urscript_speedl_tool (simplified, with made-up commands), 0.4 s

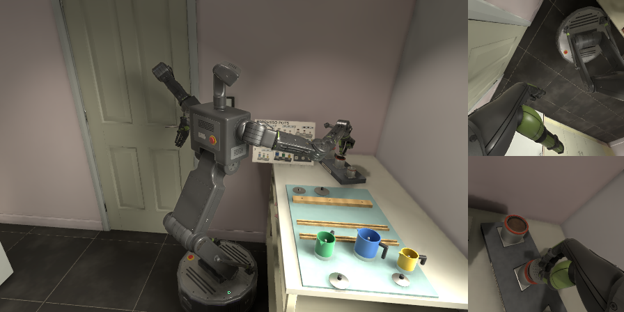R 665 660 1503, 0 100 1, 70 -1 71, 1, tips 15 38 124, 24 57 126, 6 52 125, -10 43 56, -22 42 51. L -328 623 1583, -37 30 -88, 3 -94 -33, 96, tips 15 12 123, 21 -106 124, 4 -106 125, -13 -107 122, -28 -104 102. Base. Camera 785, 1 42 91, 100 -2 0

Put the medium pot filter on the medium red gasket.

right: speedl(in_tool([0.002, 0.001, 0.038, 0.00, 0.00, 0.00]), a=5)
right: rq_move(255)
right: set_thumb([0.000, 0.000, 0.000])
right: set_index([0.000, 0.000, 0.000])
right: set_middle([0.000, 0.000, 0.000])
right: set_ring([0.000, 0.000, 0.000])
right: set_little([0.000, 0.000, 0.000])
left: speedl(in_tool([0.000, -0.001, -0.001, 0.00, 0.00, 0.00]), a=5)
left: rq_move(0)
left: set_thumb([0.000, 0.000, 0.000])
left: set_index([0.000, 0.000, 0.000])
left: set_middle([0.000, 0.000, 0.000])
left: set_ring([0.000, 0.000, 0.000])
left: set_little([0.000, 0.000, 0.000])
set_base([0.000, 0.000, 0.000])
